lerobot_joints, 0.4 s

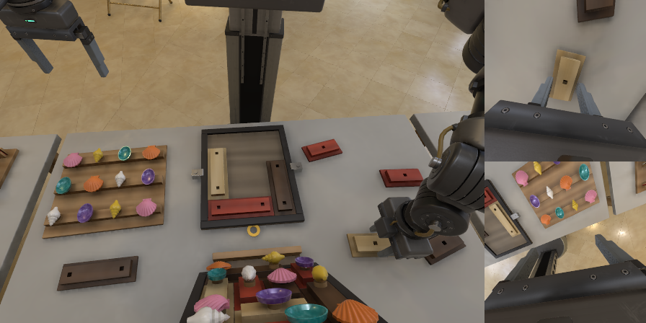R joints 126 54 -117 131 -79 17 164, 404 -348 1072, 0 0 -100, 0 -100 0, 110. L joints 82 27 -109 56 -67 6 38, 623 338 821, 0 0 -100, 99 11 0, 47. Torso joints 771. Camera 807 32 1393, -54 -4 -84, -9 100 1
{"right_j1.pos": 125.7, "right_j2.pos": 53.8, "right_j3.pos": -116.6, "right_j4.pos": 130.9, "right_j5.pos": -79.0, "right_j6.pos": 17.3, "right_j7.pos": 164.0, "right_grip.pos": 100, "left_j1.pos": 81.6, "left_j2.pos": 27.0, "left_j3.pos": -109.0, "left_j4.pos": 55.8, "left_j5.pos": -66.9, "left_j6.pos": 6.1, "left_j7.pos": 37.8, "left_grip.pos": 42, "t1.pos": 770.5}

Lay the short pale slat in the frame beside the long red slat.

{"right_j1.pos": 125.6, "right_j2.pos": 53.8, "right_j3.pos": -116.6, "right_j4.pos": 130.9, "right_j5.pos": -79.0, "right_j6.pos": 17.3, "right_j7.pos": 163.9, "right_grip.pos": 100, "left_j1.pos": 80.4, "left_j2.pos": 26.3, "left_j3.pos": -109.1, "left_j4.pos": 54.2, "left_j5.pos": -66.0, "left_j6.pos": 6.2, "left_j7.pos": 37.5, "left_grip.pos": 42, "t1.pos": 770.5}
